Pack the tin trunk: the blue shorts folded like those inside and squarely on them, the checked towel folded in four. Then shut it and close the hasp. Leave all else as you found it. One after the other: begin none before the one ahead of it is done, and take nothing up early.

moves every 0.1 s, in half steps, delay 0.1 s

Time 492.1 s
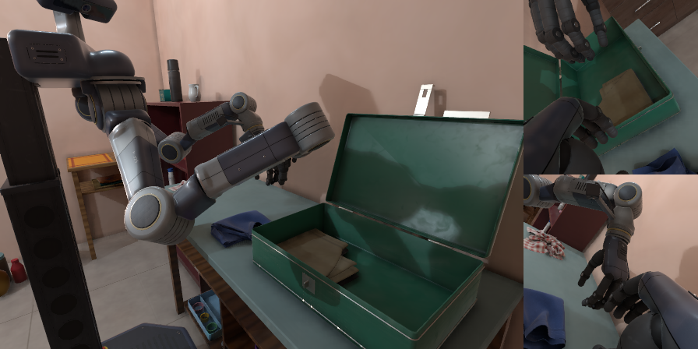C516 R509549420494588546488453588041t515519624i521575626m504575625r487575622l472577610e453553367 L498563454495600505434493575041t515481624i521425625m504425625r488424622l472423609e420545495

R480498523498508501500t500499500i500501500m500501500r500501500l500501500 L485498523499496498500t500501500i500499500m500499500l501499500
R465498546495518503500t500498500 L473498544497494499500t500502500r500499500l501498500
R457498554493522504500 L469500555496496497500i500499500m500499500
R457500554494522505500i500501500m500501500r500501500l500501500 L471500554496496497500i500498500m500499500r500499500
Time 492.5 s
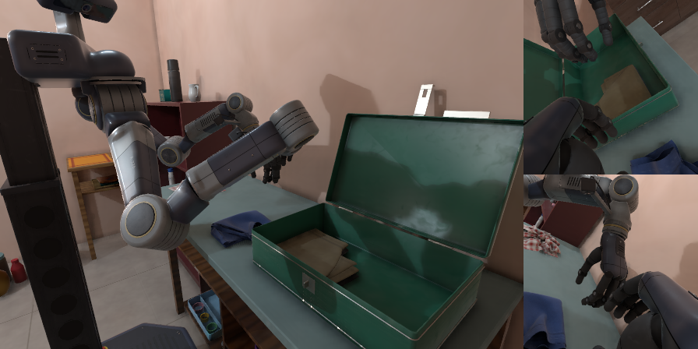C516 R503549427497590544499456590043t515518624i521576626m504576625r487576622l472578610e447558369 L494563462497600503432495573044t515483624i521424625m504424625r488423622l473421609e417551499

R458502552495522504500e468526511 L472502552497494499500i500499500m500499500l500499500
R462504550495522504500t500499500r500501500l500501500 L474502551497494499500t500502500i500499500m500499500r500498500
R462504550494522505500 L474502551497496499500m500499500l500499500
R460504551493522504500i500501500m500501500r500501500l500501500 L473502553497496499500i500498500m500498500l500498500
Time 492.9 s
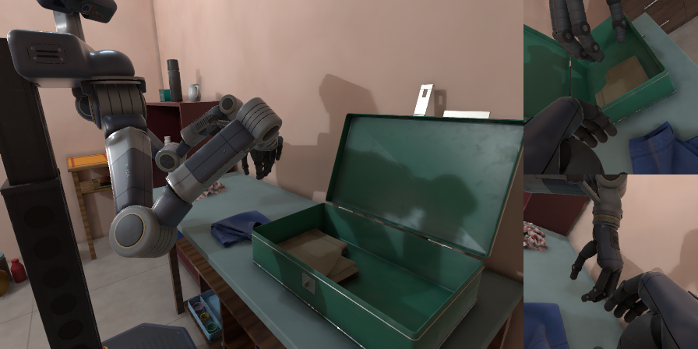C516 R495551439500592540516461591045t515517624i521576626m504577625r487577622l472579610e441564372 L488564473498600501429498570046t514484624i521423625m504423625r487422622l473420609e411557504

R460504551495522503500 L473504553497496499500m500499500
R462504550495520504500t500499500i500501500m500501500r500501500l500501500 L475504553497496499500t501501500m500499500r500499500
R464506549495520504500e489514514 L475504553497496499500m500499500
R464508549496522506500t500499500i500501500m500501500r500501500l500501500e488514517 L475504553497494499500t500502500i500499500r500498500l500499500
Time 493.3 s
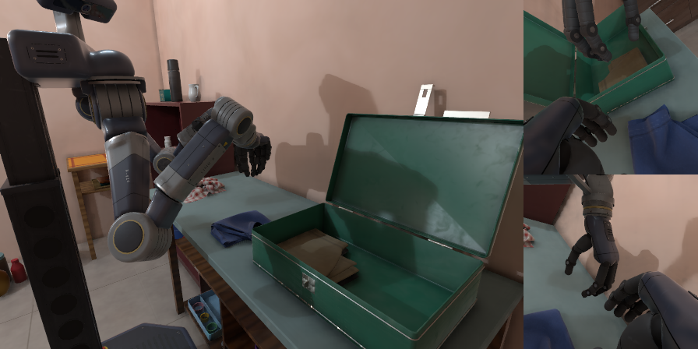C516 R487552450504594535532466588047t514516624i521577626m504578625r487578622l472580610e437569376 L483565485499600498426500568049t515485624i521421625m504421625r487421622l473419609e407561509

R466512548496522506500 L475504553497494499500m500499500
R466516550496520506500t501499500i500501500r500501500l500501500 L475504553496496497500i500498500m500499500l500498500
R467520552496522506500 L476504552496496497500m500499500l500499500
R470522553498522505500t500499500i500501500m500501500r500501500l500501500 L476506552497496499500t500501500m500499500r500499500l500499500
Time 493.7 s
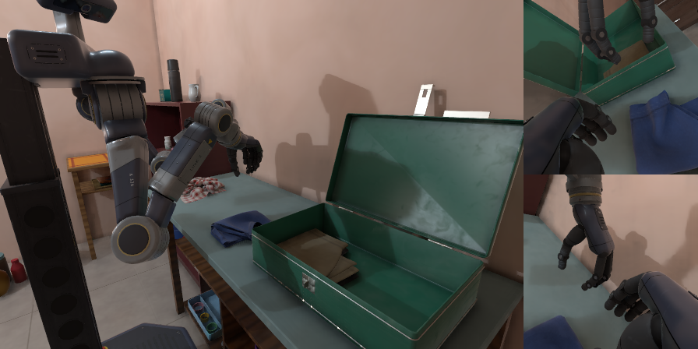C516 R481556460504595532548470583048t515515624i521578626m504578625r487579622l472581610e435573383 L478566496501600496424504564052t515486624i521420625m504420625r487419622l473417609e402565512

R472522552498522505500t500499500 L476506552497496499500
R472524552496522506500t500499500i500501500r500501500l500501500 L476508552497496499500m500499500
R472526552496520506500t500499500 L476508552497496499500
R474526551498520505500t500499500i500501500m500501500r500501500l500501499e493512537 L476508552t500501500i500499500m500499500r500499500l500499500
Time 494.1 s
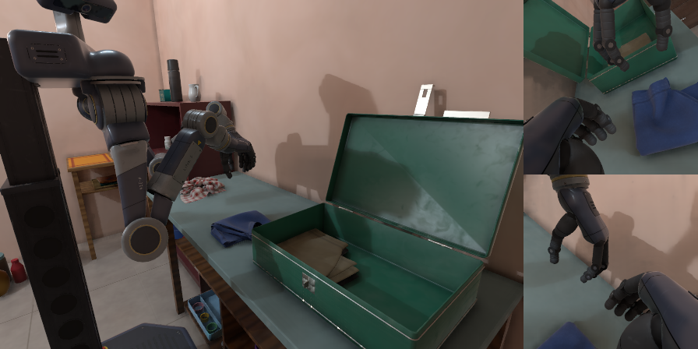C516 R475562472504596529562475574050t515514624i521579626m504579625r487580622l472582610e432577392 L473568507502600494422506562053t515487624i521419625m504419625r487419622l473417609e397567515

R474524551498522505500t500499500e499510534 L479508553497498499500
R474524551495522504500t500499500i500501500m500501500r500501500l500501500e505508538 L479510553497496499500m500499500
R474524551497520504500t500499500e509506536 L479514553497496499500
R475522550499518503500t500498500i500501500m500501500r500502500l501501500e513504531 L478514551497498499500t500501500i500499500m500499500r500499500
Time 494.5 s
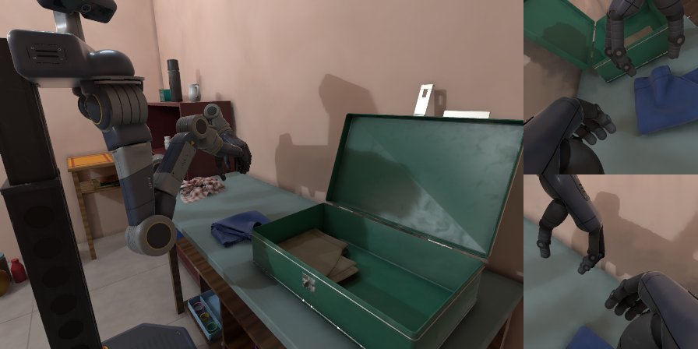C516 R469567483505596527574479564052t515514624i521580626m504580625r487581622l472583609e432579400 L469571519503600492420508560054t515488624i521418625m504418625r487418622l472415609e394569518

R475522550499518503500e519500531 L478512551497498499500
R475522550499518503500i500502500m500502500l500501500e529498532 L481514552497496499500t500501500l500499500
R476522552501516502500l500501500e537496535 L481516552497496499500
R477522553501516502500t500499500r500501500l500501500e543492537 L481516552499496498500t500501500i499499500m500499500r500499500l500499500
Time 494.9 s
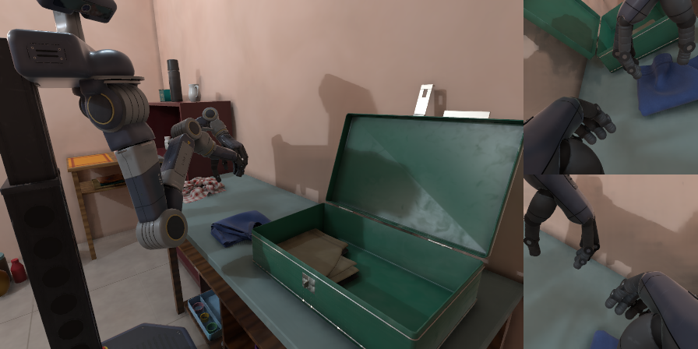C516 R464573495506597525582481553055t515512624i522582626m504582625r487582622l472584609e438579407 L465574531504599489419510558056t515489624i522418625m504418625r487417622l472415609e391570521

R477520553502516504500l500501500e543488543 L481514552499496498500
R476520552502516504500t500498500i499501500m500501500r500501500l500501500 L481516552497496499500t500501500i500499500
R479522553501516502500t500499500l500501500 L483516551
R480522554499516503500t500499500i500501500m500501500r500501500l500501500 L483518551497498499500t500501500i500499500m500499500r500499500l500499500
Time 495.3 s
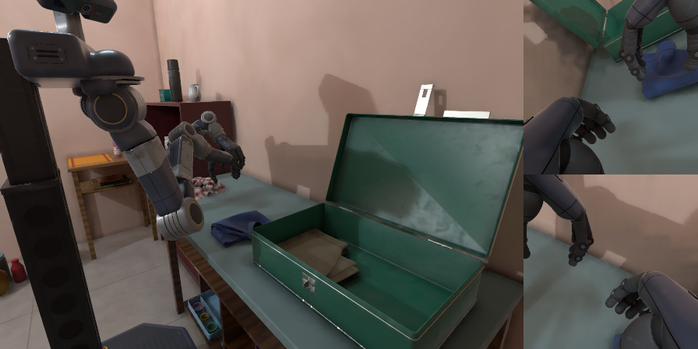C516 R460577507507597525589482542057t515511624i521583626m504583625r487583622l472586609e447576418 L461578542505599488418511556058t515489624i521417625m504417625r487416622l472414609e389570525

R479522553500516504500i500501500 L483518551497496499500
R479522553502516504500t500499500i500502500m500501500r500502500l500501500 L483518553499496498500t500501500i500499500
R481522552501516502500i500501500 L483518553499496498500
R482520549501514502500t500499500 L485518547
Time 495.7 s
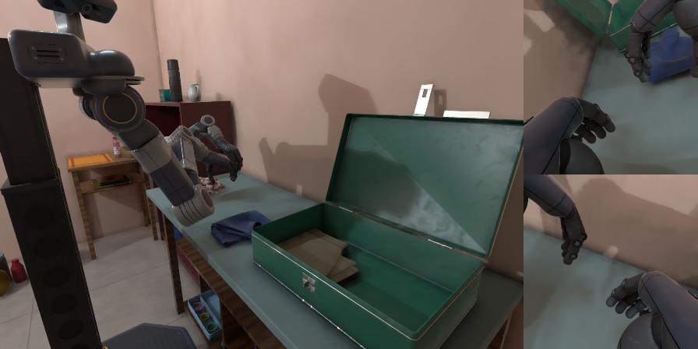C516 R456583519508597524594485531059t515510624i521584626m504584625r487585622l472587609e450573432 L458583554507599486416513553059t515490624i521416625m504416625r487416622l472413609e388569528

R488512530501508502500 L491510527499498498500
hold
L498498496
R500498496500500500500
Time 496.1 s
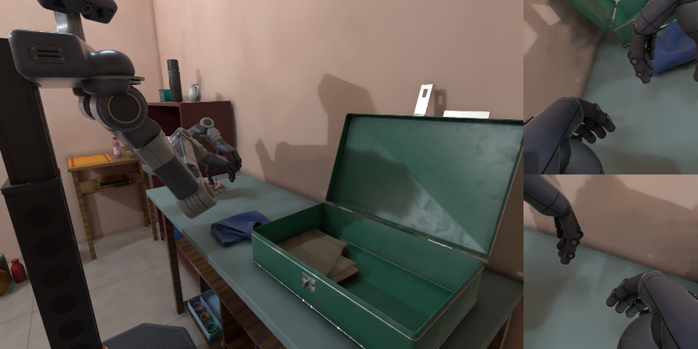C516 R454584523508597524595486527060t515510624i521584626m504584625r487585622l472587609e450571436 L457584558508599485416514552060t515490624i521416625m504416625r487416622l472413609e387568530

L499500498
hold
R499498498 B499502495
B498505485
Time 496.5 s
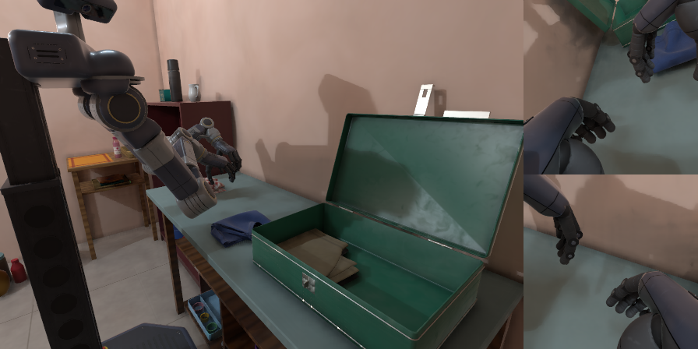C516 R455584522508597524596486526060t515510624i521584626m504584625r487585622l472587609e450571436 L458584557507599485417514553060t515490624i521416625m504416625r487416622l472413609e387568530

B496510474
B495514464
B494517455
B493521447
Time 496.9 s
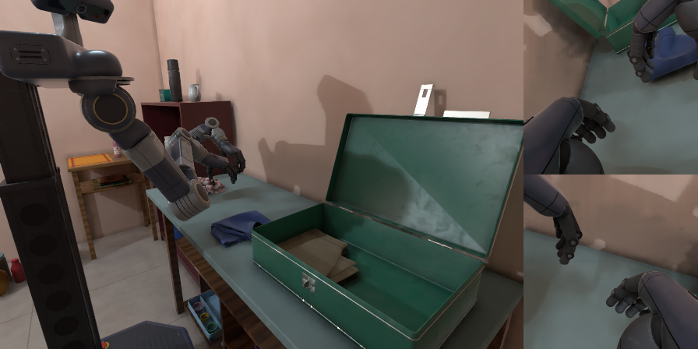C516 R457584516510597523598486516060t515510624i521584626m504584625r487585622l472587609e444571431 L463584551506599485422514561060t515490624i521416625m504416625r487416622l472413609e391568531

B492524440
B491526433
B490528428
B490529424
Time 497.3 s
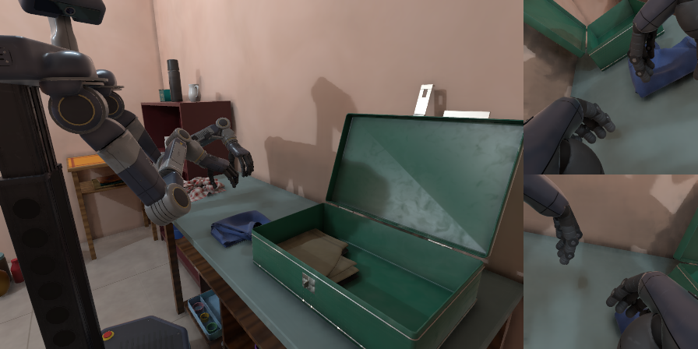C516 R460584503515597520599486494060t515510624i521584626m504584625r487585622l472587609e430571424 L474584535502599484438514577060t515490624i521416625m504416625r487416622l472413609e398568532

B490530422
B490531422
B490531422
B491529424
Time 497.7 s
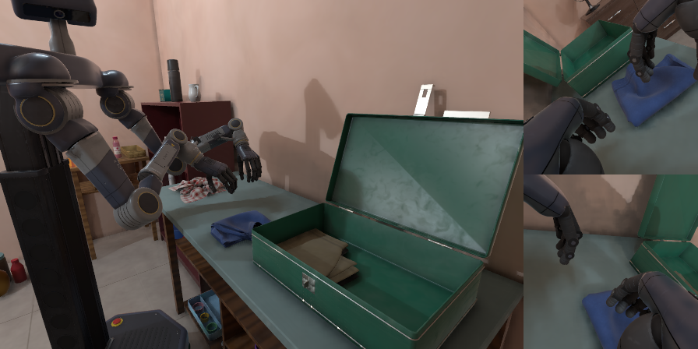C516 R461584490519597516595486473060t515510624i521584626m504584625r487585622l472587609e412571419 L481584519499599484456514589060t515490624i521416625m504416625r487416622l472413609e407568532

B491528428
B491526433
B492523440
B493520447
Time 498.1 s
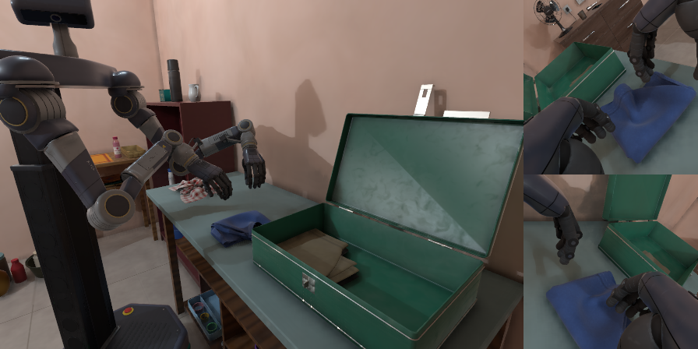C516 R458584478522597512588486454060t515510624i521584626m504584625r487585622l472587609e396571418 L484584502495599484475514596060t515490624i521416625m504416625r487416622l472413609e415568530

B494517455
B495514464
B496510475
B498506485
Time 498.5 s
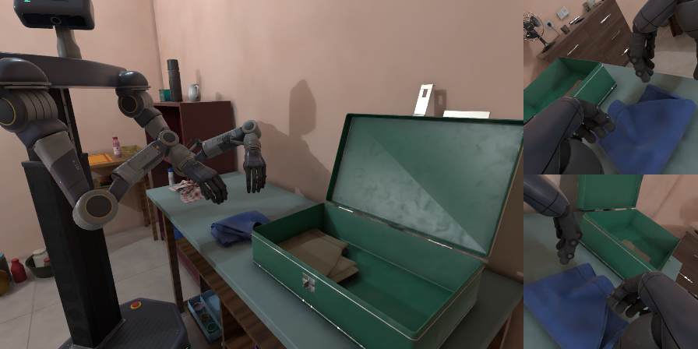C516 R456584472523597509582486444060t515510624i521584626m504584625r487585622l472587609e387571420 L485584493494599485486514598060t515490624i521416625m504416625r487416622l472413609e419568528

hold
hold
hold
hold
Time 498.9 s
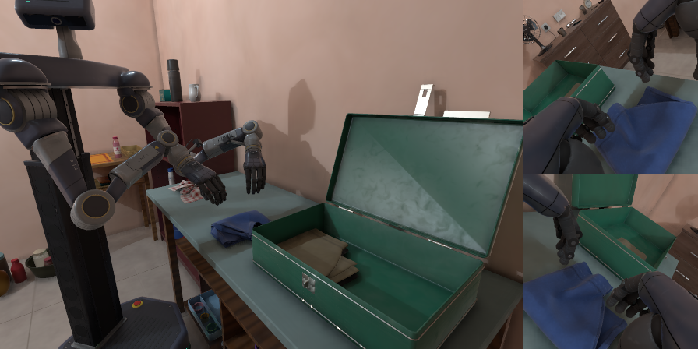C516 R456584471523597509581486443060t515510624i521584626m504584625r487585622l472587609e386571420 L485584492493599485487514598060t515490624i521416625m504416625r487416622l472413609e419568528

hold
R499514503499500498500t500501500i500499500m500499500r500499500l500499500 L496514502497498499500i500501500l500501500
R500530504496500497500t500502500i500498500m500498500r500498500l500498500 L496530502t500498500r500501500l500502500
R500536504496500495500t500505500 L495536503496498500500t501494500i500503500m500501500
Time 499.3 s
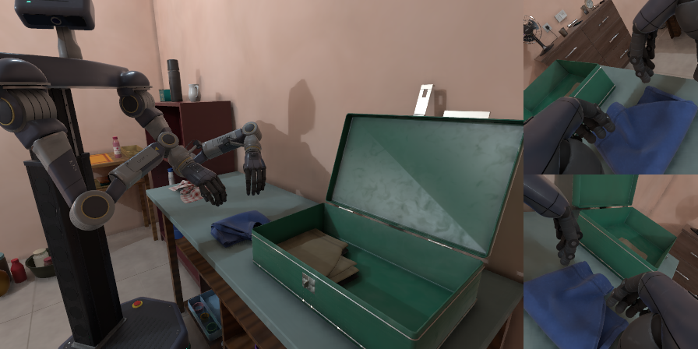C516 R456588472524597508581484444058t515510624i521583626m504583625r487584622l472586609e385572420 L484587492494598484486515598059t515490624i521416625m504416625r487416622l472414609e417569528

R501534506496498495500t500502500i500498500m500498500r500497500l500498500 L495534503496498500500t500499500i500501500m501500500r500502500l500501500
R502534504496498495500t500505500i500497500 L495534504496498500500t500496500i500503500m500502500
R500536504496500495500t500501500m500498500r500497500l500498500 L495534504495496498500t500501500i500501500m500503500r500502500l500501500
R500536504497500495500t500504500 L495536503t500496500i500502500m500501500
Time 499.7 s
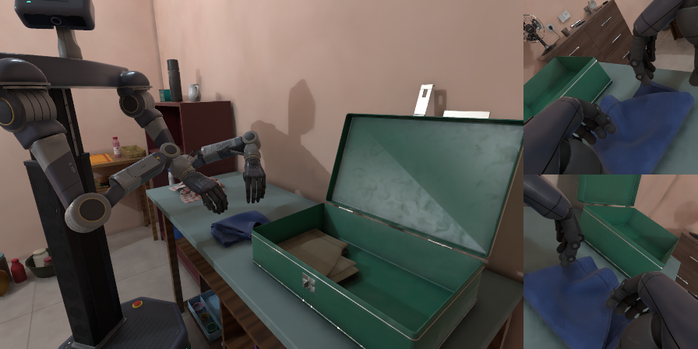C516 R457597473528596504581479445051t515515624i521580626m504581625r487581622l472583609e382574420 L484596493495598479484519597053t515486624i521419625m504418625r487418622l472416609e413572529

R501536506497500495500t500499500 L495536503497498499500t500501500i500501500m500501500
R499538503 L496538502497498499500i500500501
R498540501e494502496 L497540499i500499500
R497536499 L497536499
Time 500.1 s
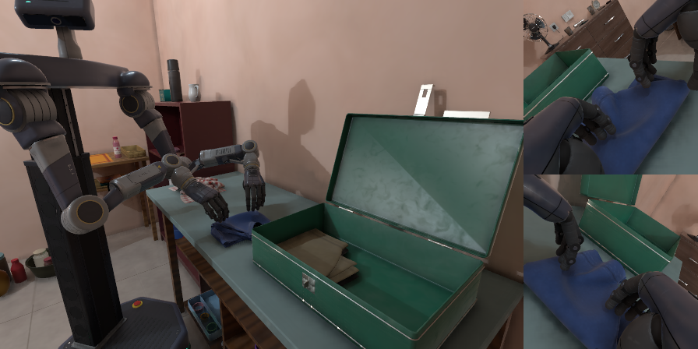C516 R458604474529595503580477445051t515514624i521580626m504580625r487580622l472582609e379575420 L483604493495597478483521596053t515487624i521419626m504419625r487418622l472416609e410573529

R499528498 L497528499
R499520498 L497520499
R497514499 L497512499
R497508499 L499508498
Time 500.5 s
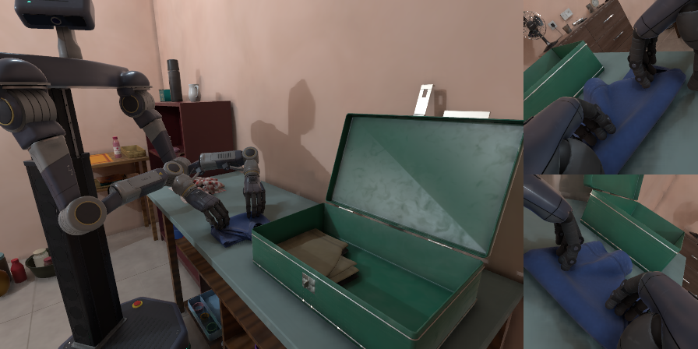C516 R458609473530595503580477445051t515514624i521580626m504580625r487580622l472582609e378576420 L483610493495597478483521596053t515487624i521419625m504419625r487418622l472416609e410574529

R497504499
L497502499
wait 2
R502504499497500499500t500502500i500498500m500499500r500494500l500494500 L499502498498500501500t500497500i500501500r500506500l500506500
R501504497496500497500t500508499i500495499m500497499 L498502496496500500500t500491500i500505500m500502500
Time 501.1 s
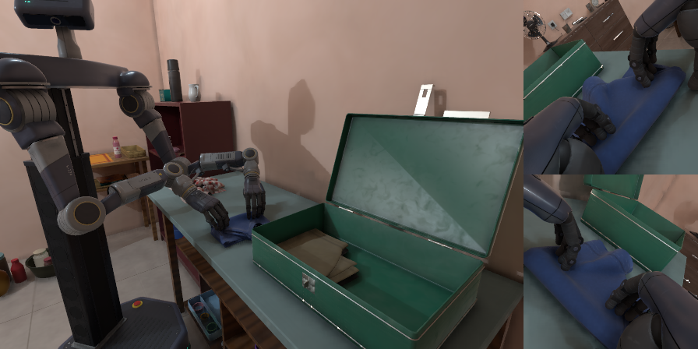C516 R458609473530595504580477445051t515514624i521580626m504580625r487580622l472582609e378575421 L483610493495597478483521596053t515487624i521419625m504419625r487419622l472417609e410574529

R503504496496500497500t501518498i500491499m500495499 L499502494t501481498i500509499m500505499
R505504496497500495500t502520497i500490499m500494499r500498500l500498500 L499502494496500500500t501480497i500510499m500506499r500502500l500502500
R503500496497500495500t502523494i500487498m501492499r500496500l500496500 L499500494495500498500t502477494i500514498m500509499r500504500l500504500
R501498497497500495500t501511497i500492498m501493499r500494500l500494500 L498498496495500498500t501488497i500509499r500506500l500506500
